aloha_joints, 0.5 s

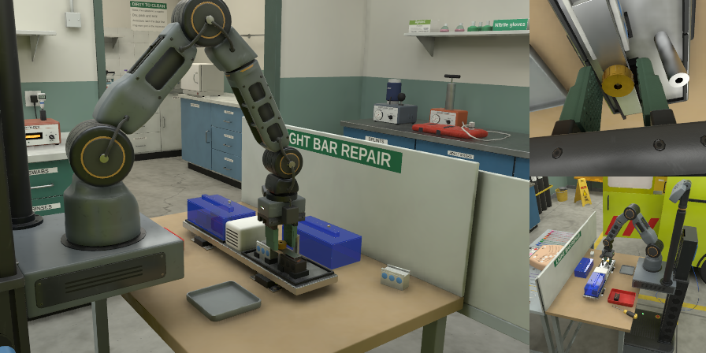R joints 11 33 120 0 26 -95, 437 -73 95, 1 0 -100, 99 -11 1, 34. Torso joints 581. Base. Camera -240 -952 513, 57 79 -23, 82 -58 2
[0.192, 0.577, 2.103, 0.000, 0.455, -1.650, 0.36, 0.581, 0.000, 0.000, 0.000]

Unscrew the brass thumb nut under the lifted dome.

[0.193, 0.578, 2.102, 0.010, 0.458, -0.528, 0.36, 0.581, 0.000, 0.000, 0.000]
